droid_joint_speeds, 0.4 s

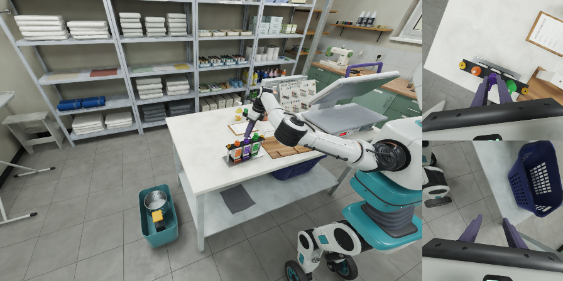R joints -43 19 23 130 -145 71 -72, 258 -360 727, 36 7 -93, 86 -41 31, 60. L joints 125 66 -122 85 -86 87 56, 496 495 1030, 11 14 -98, 66 -75 -3, 23. Torso joints 376. Base. Camera -244 915 1610, 76 -21 -61, -25 -97 3

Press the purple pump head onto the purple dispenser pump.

[0.00, 0.00, 0.00, 0.00, 0.00, 0.00, 0.00, 0.53, -0.04, 0.01, -0.01, 0.01, -0.01, -0.04, 0.01, 1.00, 0.000, 0.000, 0.000, 0.000]
